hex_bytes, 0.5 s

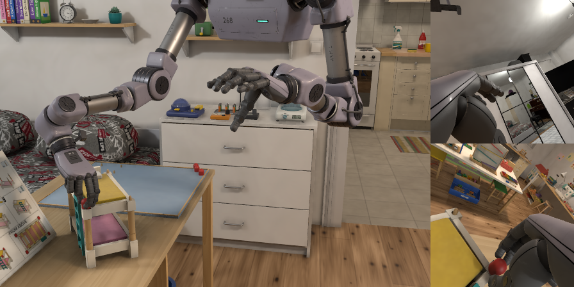R -338 489 1133, 0 100 -4, 75 -2 -66, 24, tips 15 27 124, 22 66 125, 5 64 125, -12 42 56, -28 40 51. L 21 202 949, -71 54 -45, 35 83 45, 96, tips 15 12 123, 26 -105 124, 5 -106 125, -16 -106 122, -40 -102 103. Base. Camera 679, 0 28 96, 100 0 0

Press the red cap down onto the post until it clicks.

800800800800800800AC08008008008008008008008008008057EF8578057EF853800800800800800800000800800800800800800800800800800800800800800800800800800
